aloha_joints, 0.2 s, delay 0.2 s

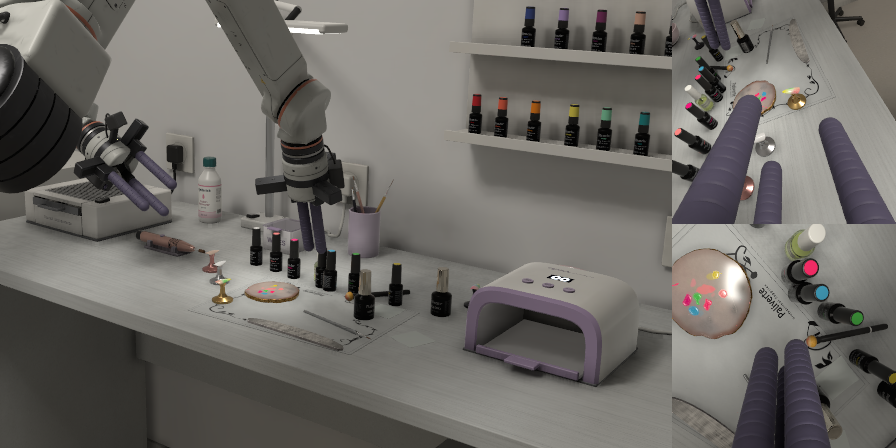R joints 137 -14 1 96 29 -26 79, 695 -140 96, 30 4 -95, 94 15 30, 9. L joints 128 32 15 99 55 -61 58, 601 115 143, 0 -89 -46, -99 5 -10, 50. Torso joints 660. Camera -436 -976 501, 79 56 -26, 58 -81 3
[2.226, 0.556, 0.261, 1.720, 0.957, -1.070, 1.006, 0.43, 2.385, -0.240, 0.010, 1.681, 0.513, -0.462, 1.387, 0.07, 0.660]

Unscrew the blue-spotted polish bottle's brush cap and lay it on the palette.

[2.226, 0.556, 0.261, 1.720, 0.957, -1.070, 1.006, 0.43, 2.365, -0.245, 0.004, 1.654, 0.513, -0.463, 1.391, 0.42, 0.660]
